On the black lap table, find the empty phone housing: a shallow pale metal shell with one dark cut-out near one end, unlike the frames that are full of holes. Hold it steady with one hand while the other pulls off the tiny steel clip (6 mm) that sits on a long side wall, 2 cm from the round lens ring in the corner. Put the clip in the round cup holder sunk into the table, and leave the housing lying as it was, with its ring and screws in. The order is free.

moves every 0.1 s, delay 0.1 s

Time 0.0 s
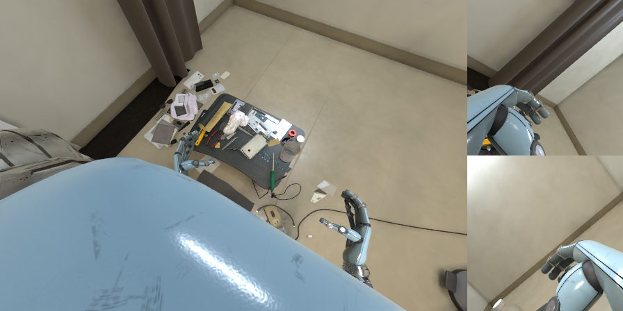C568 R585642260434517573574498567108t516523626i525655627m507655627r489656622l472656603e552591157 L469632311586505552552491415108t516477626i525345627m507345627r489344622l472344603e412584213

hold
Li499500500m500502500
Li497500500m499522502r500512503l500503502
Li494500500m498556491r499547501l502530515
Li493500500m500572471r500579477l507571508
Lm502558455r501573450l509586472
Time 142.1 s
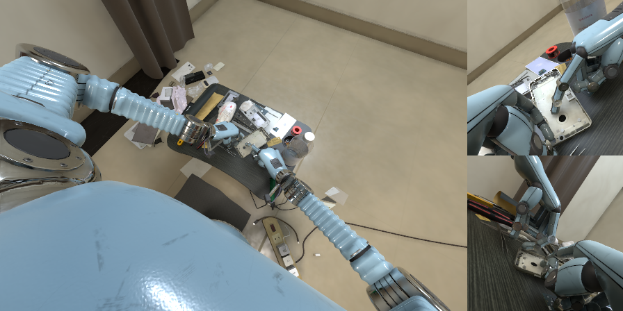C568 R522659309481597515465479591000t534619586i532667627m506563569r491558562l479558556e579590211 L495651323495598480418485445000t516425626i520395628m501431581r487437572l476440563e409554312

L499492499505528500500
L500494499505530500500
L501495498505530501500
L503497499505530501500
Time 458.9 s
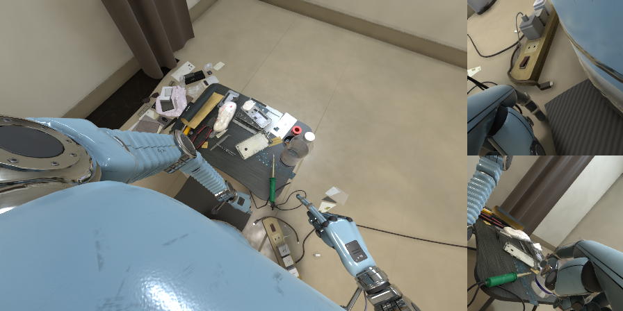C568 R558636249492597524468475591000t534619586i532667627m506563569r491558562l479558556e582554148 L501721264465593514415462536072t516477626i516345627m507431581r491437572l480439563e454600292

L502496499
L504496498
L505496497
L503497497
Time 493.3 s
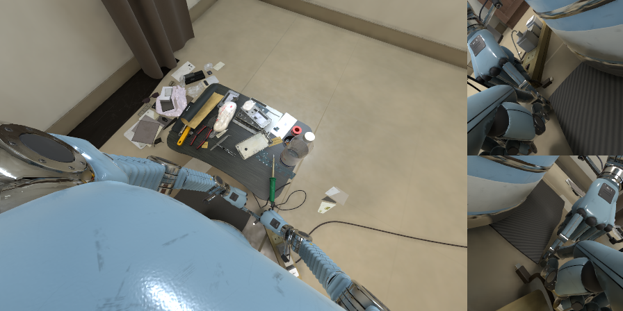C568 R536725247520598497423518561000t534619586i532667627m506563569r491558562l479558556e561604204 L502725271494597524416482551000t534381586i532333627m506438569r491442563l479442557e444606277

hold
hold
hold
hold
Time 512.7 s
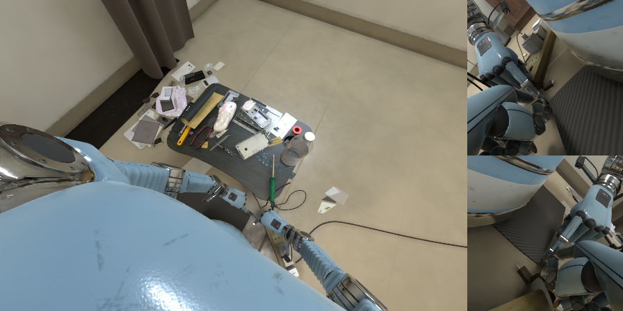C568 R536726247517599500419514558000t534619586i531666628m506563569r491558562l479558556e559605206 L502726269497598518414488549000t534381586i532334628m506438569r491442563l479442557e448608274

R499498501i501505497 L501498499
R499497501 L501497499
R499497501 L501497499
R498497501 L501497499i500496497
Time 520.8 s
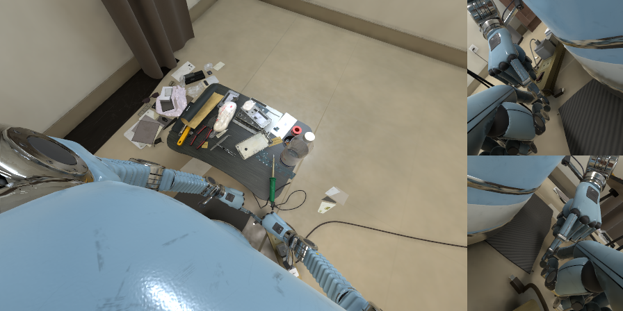C568 R535719245513599502424509564000t534619586i532667627m506563569r491558562l479558556e565602195 L500719268500599516410493543000t534381586i532333627m506438569r491442563l479442557e434606276

hold
Ri500504497
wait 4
Li500497498
hold
hold
Ri501504498
hold
hold
R499500501501501500500 L500501498500498499500
R499502500501502501500 L500502498499497499500
R498503500501503501500 L500503498499497499500
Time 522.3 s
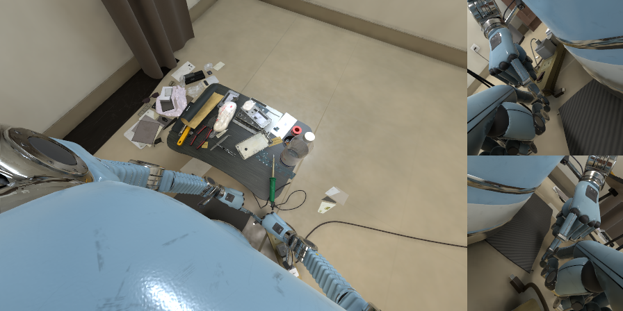C568 R535719244513599502425509565000t534619586i532667627m506563569r491558562l479558556e565602195 L500720267500599515409494541000t534381586i531333627m506438569r491442563l479442557e434606274

R498503500501504501500 L500503498500497499500
L500502498500498499500
Ri500504497
R499500501 Li501496497
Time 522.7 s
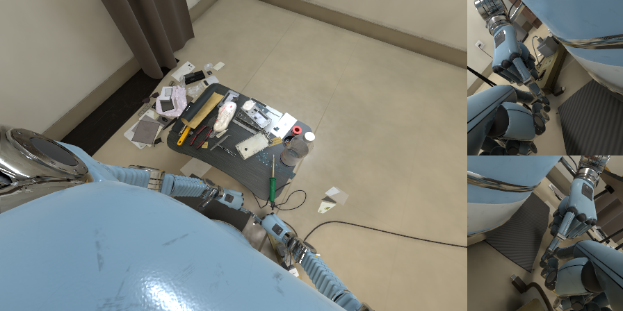C568 R535720244512599502427507568000t534619586i532667628m506563569r491558562l479558556e562603194 L500721267500599515408495538000t534381586i531334627m506438569r491442563l479442557e435607271

hold
hold
hold
Li502496498
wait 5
Li501496497
hold
Li500496497
Ri501504497
hold
hold
R500501501 L501501499i501496498
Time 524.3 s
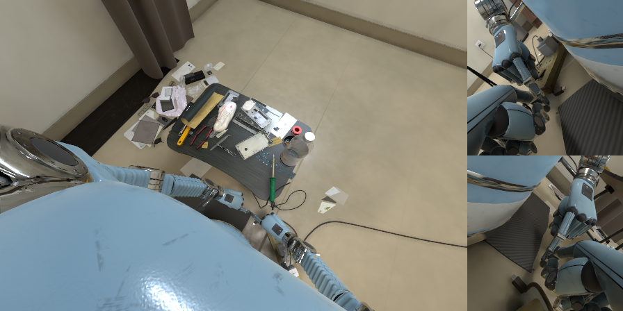C568 R535720244512599503427507568000t534619586i532666627m506563569r491558562l479558556e562603195 L499721267500599515408495538000t534381586i532333627m506438569r491442563l479442557e435607271

R501503501 L500502500
R501505501 L500505500
R502508500 L499508501
R503509500 L499509502
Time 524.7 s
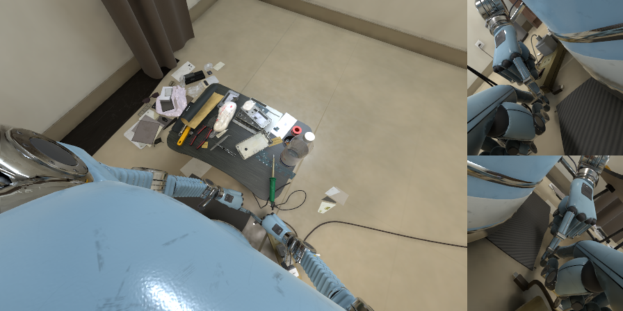C568 R536722244512599503427507568000t534619586i532668626m506563569r491558562l479558556e560604196 L499723267501599515408495538000t534381586i532332626m506438569r491442563l479442557e437607271

R502508500i500502499 L498508502
R502507500 L499506501
R502505500i499500501 L499505501i500501500
Ri499497502 Li500502501
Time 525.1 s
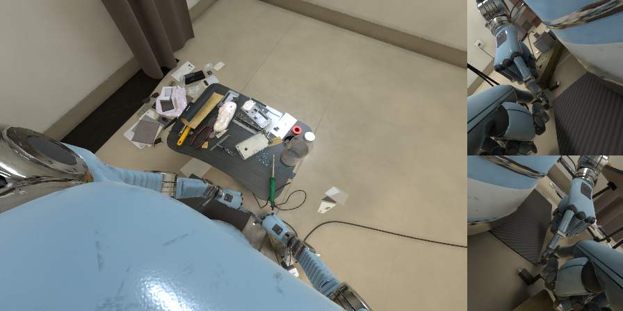C568 R537726244512599503427507568000t534619586i533670625m506563569r491558562l479558556e555607202 L499726268501599514408495538000t534381586i532330625m506438569r491442563l479442557e444609269

Li499503502
L499500500
hold
hold
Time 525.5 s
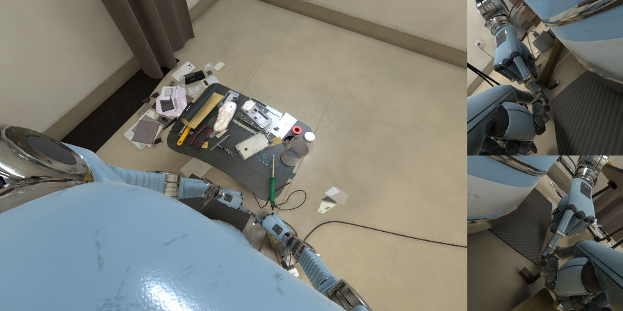C568 R537726244512599503427507568000t534619586i532667627m506563569r491558562l479558556e554607204 L499726268501599515408495538000t534381586i532333627m506438569r491442563l479442557e446609269

hold
R500501499 L501501500
R499502499 L502502500
R499503500 L502502500
R500502501 L501503500
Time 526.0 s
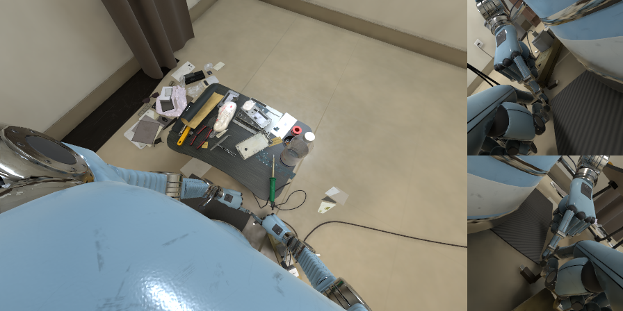C568 R537726244512599503427507568000t534619586i532667627m506563569r491558562l479558556e553607205 L499727268501599515408495538000t534381586i532333627m506438569r491442563l479442557e448609268

R500501501
L501500499
hold
hold
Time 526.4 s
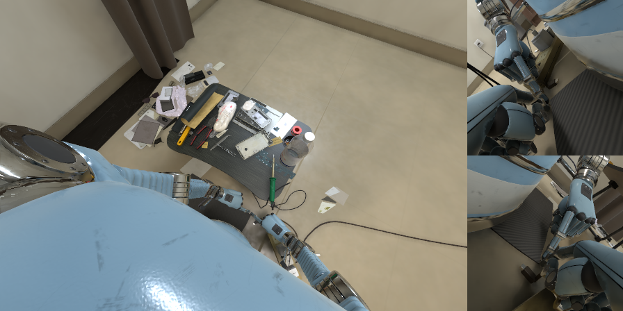C568 R537727244512599503427507568000t534619586i532667627m506563569r491558562l479558556e551608208 L499727268501599515408495538000t534381586i532333627m506438569r491442563l479442557e453609268

hold
L500500500
R499501500
Rm500500501 L501500499
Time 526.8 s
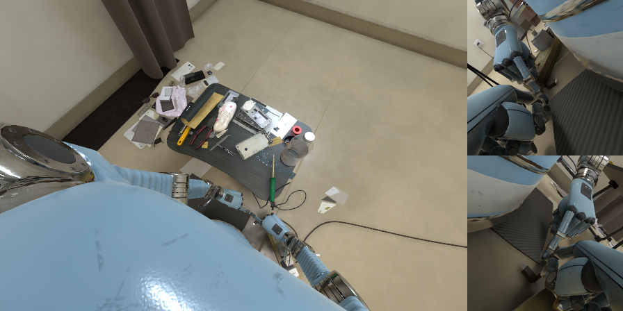C568 R537727244512599503427507568000t534619586i532667627m506563569r491558562l479558556e551608208 L499727268501599515408495538000t534381586i532333627m506438569r491442563l479442557e453609268

R499500501 L501500499
hold
R499500500500500500500
hold
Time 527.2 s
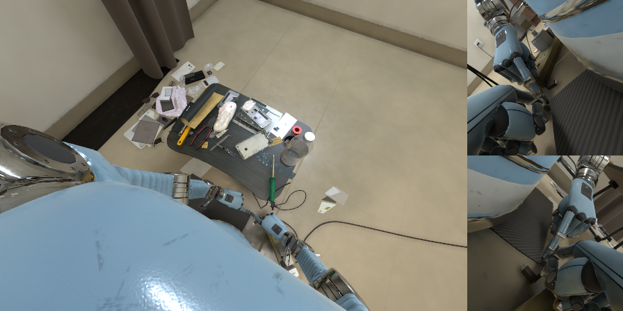C568 R536727244512599503427507568000t534619586i532667627m506563569r491558562l479558556e550608209 L500727268501599515408495538000t534381586i531333627m506438569r491442563l479442557e453609268

R500500500
hold
hold
Rm500499499 L500500500
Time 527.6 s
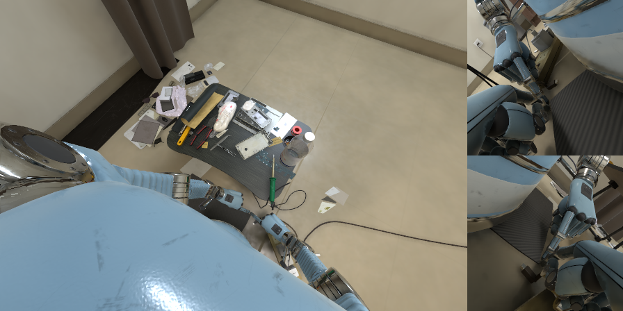C568 R536727244512599503427507568000t534619586i532667627m506563569r491558562l479558556e550608209 L500727268501599515408495538000t534381586i531333627m506438569r491442563l479442557e453609268

hold
L501500500
R499500500 L501500499
L501500499
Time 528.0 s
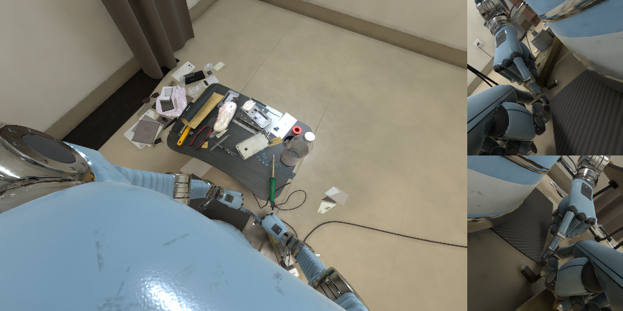C568 R536727244512599503427507568000t534619586i532667627m506562569r491558562l479558556e550608209 L500727268501599515408495538000t534381586i531333627m506438569r491442563l479442557e454609268

R499500500m500501500 L501500499
hold
hold
Li501500500
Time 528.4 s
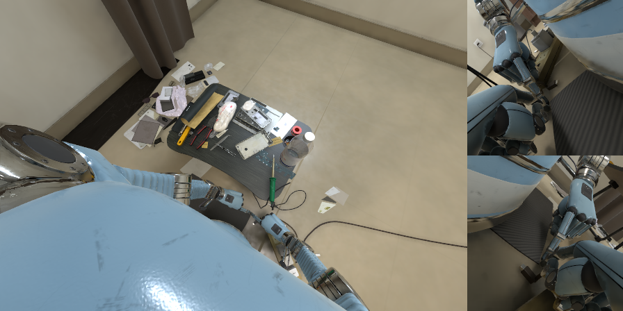C568 R536727244512599503427507568000t534619586i531667627m506562568r491558562l479558556e550608209 L500727267501599515408495538000t534381586i531333627m506438569r491442563l479442557e454609268

Ri501500500m500500501
hold
hold
Li500499499
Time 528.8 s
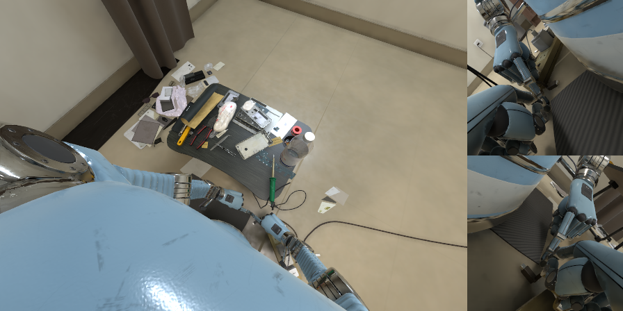C568 R536727244512599503427507568000t534619586i532667627m506562569r491558562l479558556e550608209 L500727267501599515408495538000t534381586i532334628m506438569r491442563l479442557e454609268

hold
hold
L501500500
R499500501 L501500499
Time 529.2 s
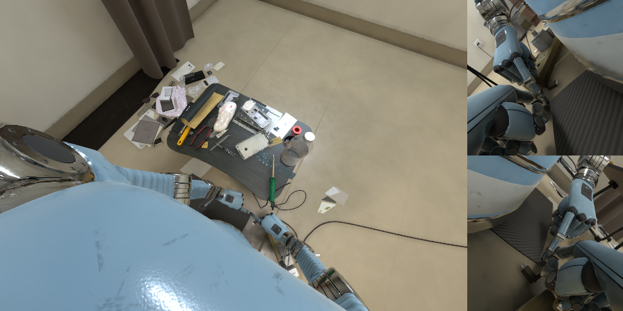C568 R536727244512599503427507568000t534619586i532667627m506562569r491558562l479558556e549608209 L500727267501599515408495538000t534381586i532333627m506438569r491442563l479442557e454609268

L502500499
hold
R499501500i500501500 Li501498499
hold
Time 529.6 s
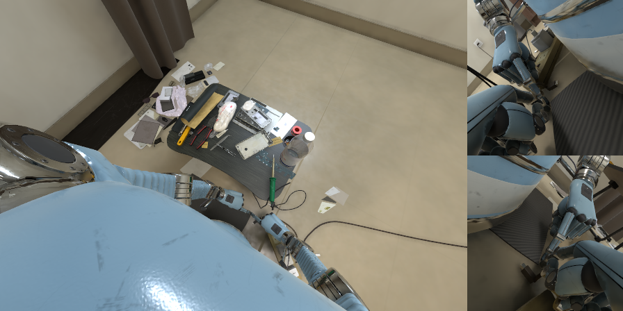C568 R536727244512599503427507568000t534619586i532666628m506562569r491558562l479558556e550608209 L500728267501599515408495538000t534381586i531335628m506438569r491442563l479442557e455609268

hold
Ri500502499 Li501497498
Rm500501500
Li501496498
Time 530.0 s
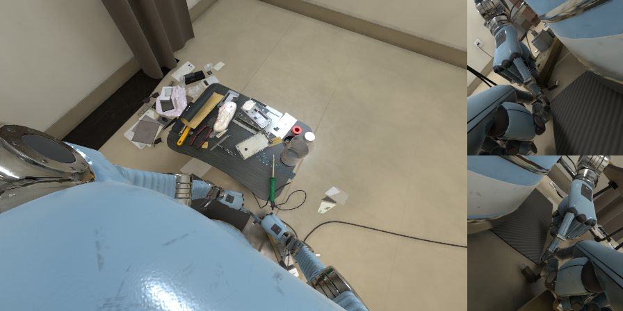C568 R536727244511599503427506568000t534619586i531666628m506562569r491558562l479558556e549608210 L500728267501599514408495538000t534381586i532335628m506438569r491442563l479442557e455609268

Ri501503498
hold
Li501496497
Ri501503498
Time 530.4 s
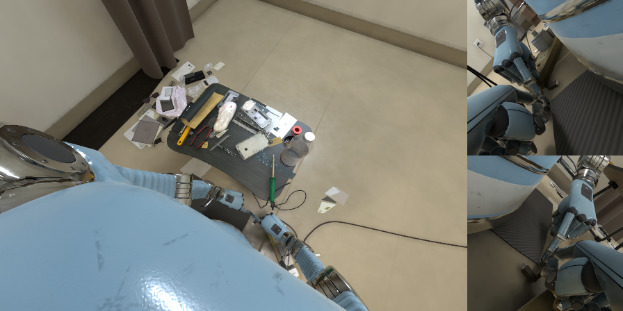C568 R536727244512599503427506568000t534619586i531666628m506563569r491558562l479558556e549608210 L500728267501599514408495538000t534381586i532334628m506438569r491442563l479442557e455609268

Rm500499500
Ri501503498
Ri501503497
Rm500500499 Li501496497
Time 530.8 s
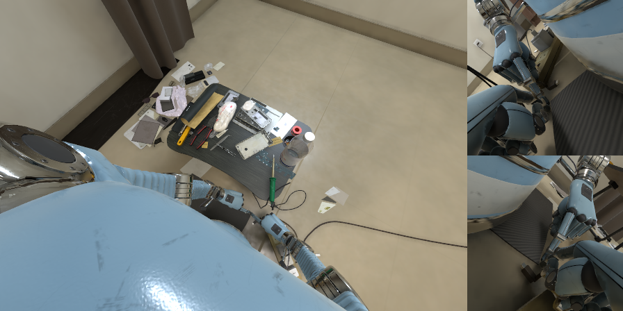C568 R536727244512599503427506568000t534619586i531666628m506562569r491558562l479558556e549608210 L500728267501599515408495538000t534381586i532334627m506438569r491442563l479442557e455609268

R499500501
Ri501502499 Li501495498
Ri501504498 Li501496498
Li501496498
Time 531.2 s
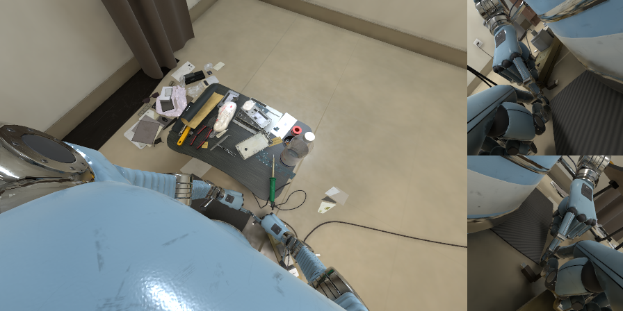C568 R536727244512599503427507568000t534619586i532666627m506563568r491558562l479558556e549608209 L500728267501599515408495538000t534381586i532333627m506438569r491442563l479442557e455609268

Ri501503499
hold
Ri501503498m500500501
Ri501504498
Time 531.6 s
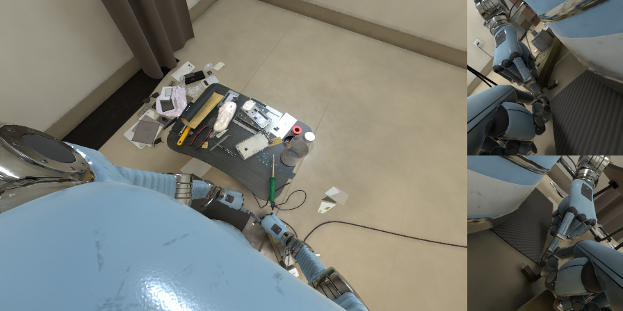C568 R536727244512599503427507568000t534619586i532666628m506563568r491558562l479558556e549608209 L500728267501599515408495538000t534381586i532333627m506438569r491442563l479442557e455609268

Li501496497
Ri501504498
Ri501504497
Li501495497
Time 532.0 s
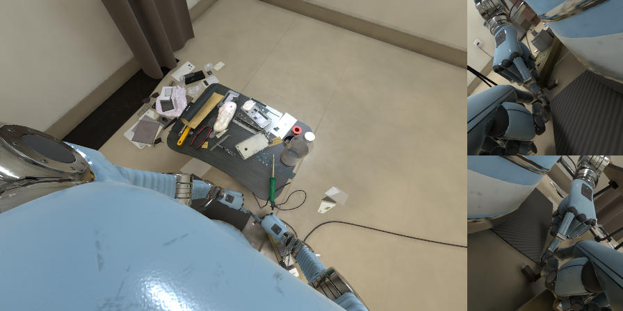C568 R536727244512599503427507568000t534619586i532666628m506563569r491558562l479558556e549608209 L500728267501599515408495538000t534381586i532334627m506438569r491442563l479442557e455609268

hold
hold
Ri501504497
L502499499
R498499501 L502498499
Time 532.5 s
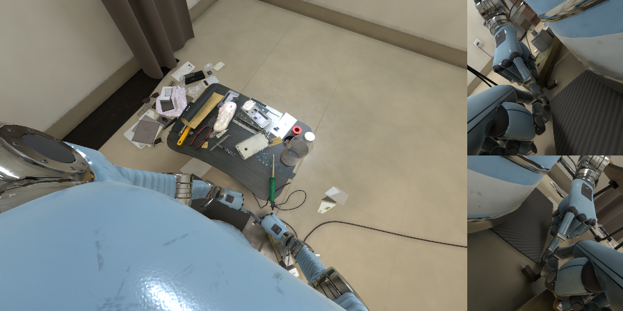C568 R536727244512599503427507568000t534619586i532666627m506563569r491558562l479558556e549608209 L500728267500599515408495538000t534381586i532333627m506438569r491442563l479442557e455609268

R498498501
R499498501i501505497m500500499 L501498499
R499497501 L501497499
R499497501 L502496499
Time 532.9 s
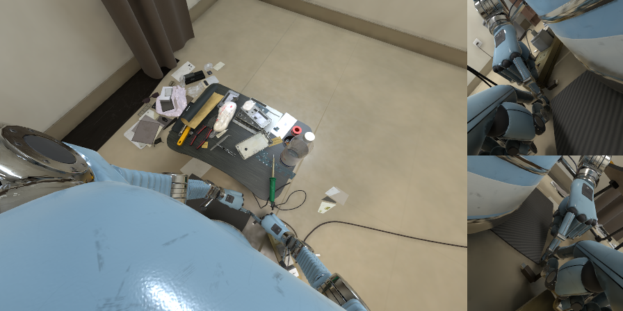C568 R536727244512599503427507568000t534619586i532666627m506563569r491558562l479558556e551608206 L500727267500599515408494538000t534381586i532333627m506438569r491442563l479442557e451609268

R498496502 L502496499
R498496501 L501496499
R498495501m500500501 L501495499
R498496501 L501495499
